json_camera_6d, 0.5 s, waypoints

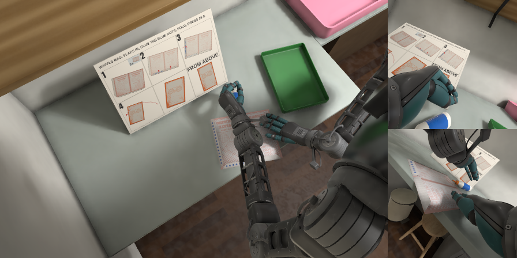R 324 39 1292, -15 22 96, -77 -64 3, 30, tips 55 104 74, 27 144 97, 4 153 103, -18 145 98. L 152 -154 1236, 29 -68 67, 85 51 15, 0, tips 15 -39 125, 21 -51 126, 4 -51 126, -13 -52 122. Base. Camera 2070, 0 -35 -94
{"right": {"position": [0.324, 0.039, 1.292], "rotation": [-0.618, 0.738, -0.270, -0.771, -0.637, 0.025], "gripper": 0.030, "thumb": [0.055, 0.104, 0.074], "index": [0.027, 0.144, 0.097], "middle": [0.004, 0.153, 0.103], "ring": [-0.018, 0.145, 0.098]}, "left": {"position": [0.152, -0.154, 1.236], "rotation": [0.442, -0.526, -0.727, 0.847, 0.511, 0.146], "gripper": 0.000, "thumb": [0.015, -0.039, 0.125], "index": [0.021, -0.051, 0.126], "middle": [0.004, -0.051, 0.126], "ring": [-0.013, -0.052, 0.122]}, "base": [0.000, 0.000, 0.000]}

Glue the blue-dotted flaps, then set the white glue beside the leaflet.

{"right": {"position": [0.325, 0.040, 1.293], "rotation": [-0.618, 0.738, -0.270, -0.772, -0.635, 0.030], "gripper": 0.012, "thumb": [0.055, 0.104, 0.074], "index": [0.027, 0.144, 0.096], "middle": [0.005, 0.135, 0.118], "ring": [-0.018, 0.145, 0.098]}, "left": {"position": [0.152, -0.153, 1.236], "rotation": [0.441, -0.525, -0.728, 0.848, 0.510, 0.146], "gripper": 0.000, "thumb": [0.016, -0.051, 0.120], "index": [0.020, -0.044, 0.123], "middle": [0.004, -0.048, 0.124], "ring": [-0.012, -0.050, 0.122]}, "base": [0.000, 0.000, 0.000]}
